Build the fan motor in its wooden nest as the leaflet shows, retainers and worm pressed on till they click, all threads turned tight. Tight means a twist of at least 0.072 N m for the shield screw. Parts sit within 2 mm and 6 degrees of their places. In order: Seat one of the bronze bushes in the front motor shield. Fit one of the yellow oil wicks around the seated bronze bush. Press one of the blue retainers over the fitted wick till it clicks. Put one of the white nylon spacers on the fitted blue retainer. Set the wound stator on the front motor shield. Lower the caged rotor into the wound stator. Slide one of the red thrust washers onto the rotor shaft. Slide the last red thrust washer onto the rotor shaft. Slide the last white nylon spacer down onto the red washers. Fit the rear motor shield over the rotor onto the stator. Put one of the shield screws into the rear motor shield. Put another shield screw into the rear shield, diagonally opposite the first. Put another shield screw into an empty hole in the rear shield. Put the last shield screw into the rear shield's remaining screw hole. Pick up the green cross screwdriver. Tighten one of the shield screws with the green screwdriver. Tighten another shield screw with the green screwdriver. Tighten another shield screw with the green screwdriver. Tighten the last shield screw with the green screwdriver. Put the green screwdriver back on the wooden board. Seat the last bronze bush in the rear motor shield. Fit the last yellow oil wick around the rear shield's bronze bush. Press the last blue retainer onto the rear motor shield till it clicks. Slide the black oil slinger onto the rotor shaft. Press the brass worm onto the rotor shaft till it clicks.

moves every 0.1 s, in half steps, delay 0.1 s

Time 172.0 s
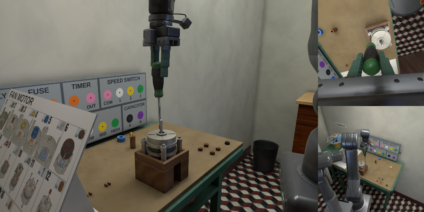C514 R499517410496600495568499427033e578424375

R502498500500384500500
R502498498500384500500
R504500499500392500500
R502508500500432500500
R502514500500474500500
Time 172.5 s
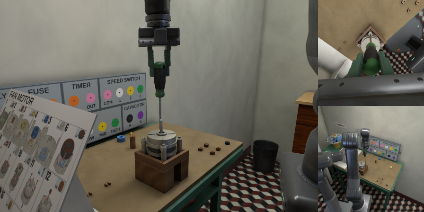C514 R499517410502600495597499524033e575424376

R502510498
hold
hold
R502504500
R502504500500508500500
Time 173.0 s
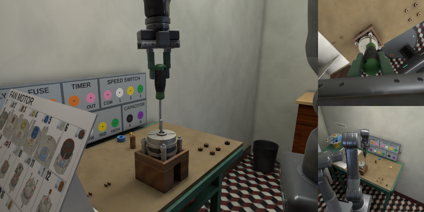C514 R499518410503600495594499535033e574425376

R502504500500548500500
R500504500500592500500
R500504500500616500500
R500504498500620500500
R502504498500620500500
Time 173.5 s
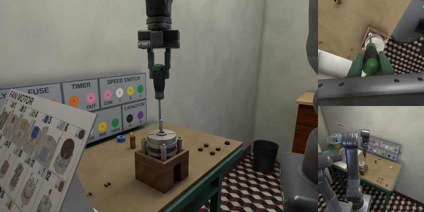C514 R499518410499600494595499470033e575424376

R502504500500620500500
R502504500500620500500
R500504500500620500500
R500504500500620500500
R500504500500620502500
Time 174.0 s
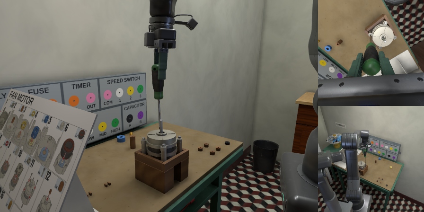C514 R499518410495600498518499402033e579424375

R502504500500620502500
R502504500500622502500
R502504500500622502500
R500504500500620500500
R500504500500620500500
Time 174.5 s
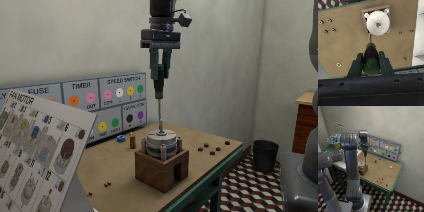C514 R499518411496600505421499439033e579423374

R502504500500620502500
R502504500500620502500
R502504500500620502500
R502504500500620502500
R502504500500620502500
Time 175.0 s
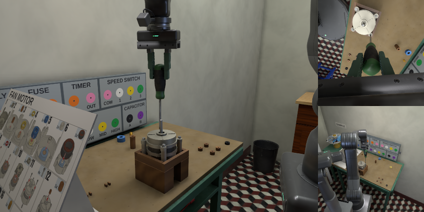C514 R499519411502600506409499542033e576424374

R502506500500620500500
R502504500500612500500
R502496500500568500500
R502490500500512500500
R502488498502450500500
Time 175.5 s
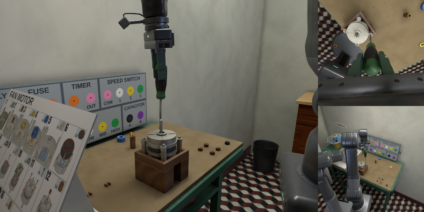C514 R499518411506600502469500595033e574425375

R502492498500406502500
R502498500500388500500
R502500502500384500500
R500498500500384500500
R502498498500384500500
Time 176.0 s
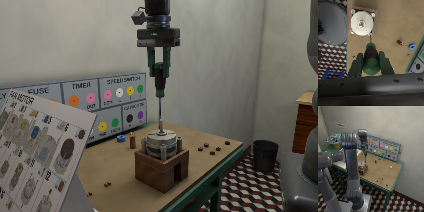C514 R499517411501600506407499536033e577424374

R502498498500384500500
R502498500500384498500
R502498500500384498500
R502500500500384500500
R502498498498384500500
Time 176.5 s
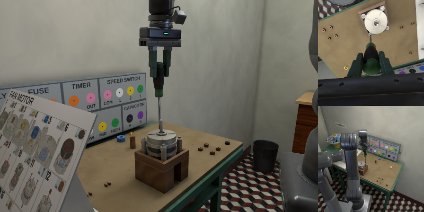C514 R499517411495600504424499435033e579423374

R502498498500382500500
R500498500500382500500
R502500500500384500500
R502500500500384500500
R502498498500384500500
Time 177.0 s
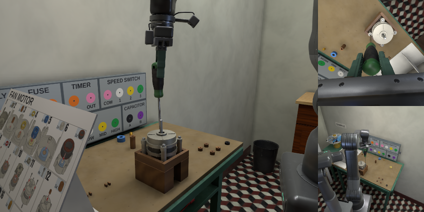C514 R499517411494600497521499402033e579423375

R502498498500382500500
R502498498500382500500
R502498500500384500500
R502498500500384500500
R502500500500384500500
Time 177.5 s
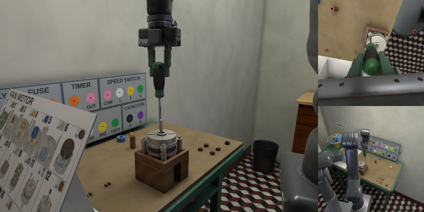C514 R499517410500600494596499472033e577424376

R502500498500390500500
R502506498500430502500
R502512500
R502510500500496500500
hold
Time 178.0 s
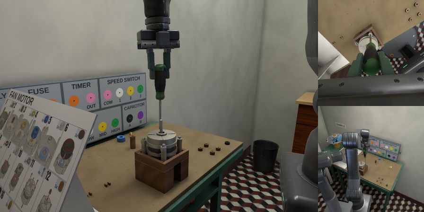C514 R499519410503600495594499535033e574425376

hold
hold
R502504500500550500500
R502506500500598500500
R502506500500618500500
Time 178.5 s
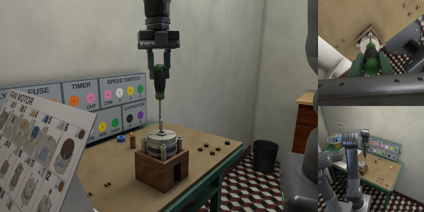C514 R499519410502600494599499512033e574425376

R502506498500620500500
R500506498500620500500
R500506500500620500500
R500506500500620500500
R500506500500620500500
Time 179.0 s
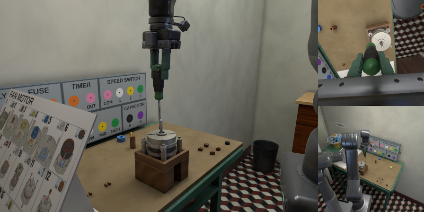C514 R499519410496600496557499418033e577424375

R500506500500620500500
R502506500500620500500
R502506500500620502500
R502506500500620502500
R500506500498620500500
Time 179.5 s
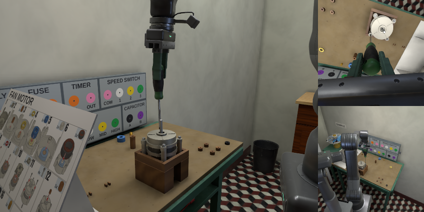C514 R499519411494600502454499411033e579423374

R500506500498620500500
R502506500500620502500
R502506500500620502500
R502506500500620502500
R500506500500622502500
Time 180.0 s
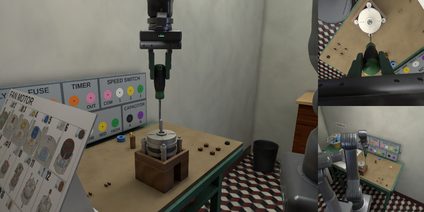C514 R499519411499600506400499499033e578424374

R502506500500622502500
R502506500500620502500
R500506500500620502500
R500504500502612500500
R500498500502566500500
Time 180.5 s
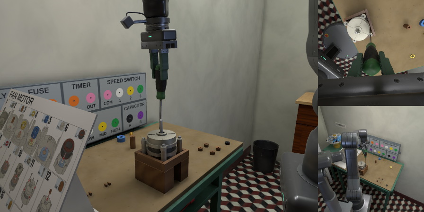C514 R499519411505600503453499588033e575425375

R502490500500510502500
R502488500500450502500
R502492500500408502500
R502498500500388500500
R502498500500384500500
